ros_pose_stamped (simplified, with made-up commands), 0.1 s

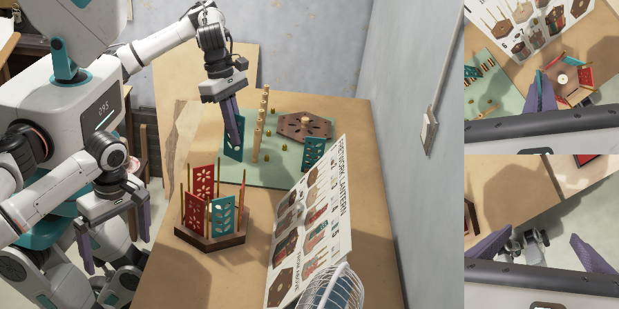R 319 -299 147, 0 0 -100, -50 -87 0, 128. L 478 63 247, 32 -13 -94, -38 -93 0, 3. Base. Camera 735 -1008 948, -20 80 -56, 96 27 4
right_pose: {position: {x: 0.3185, y: -0.2989, z: 0.1475}, orientation: {x: -0.966, y: 0.258, z: -0.001, w: 0.001}}
right_gripper: {position: 0.1280}
left_pose: {position: {x: 0.4780, y: 0.0626, z: 0.2475}, orientation: {x: 0.966, y: -0.190, z: 0.171, w: 0.035}}
left_gripper: {position: 0.0034}
base: {forward: 0.0000, left: 0.0000, turn_left: 0.000}

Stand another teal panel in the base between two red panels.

left_pose: {position: {x: 0.4765, y: 0.0618, z: 0.2439}, orientation: {x: 0.966, y: -0.191, z: 0.171, w: 0.035}}
left_gripper: {position: 0.0000}
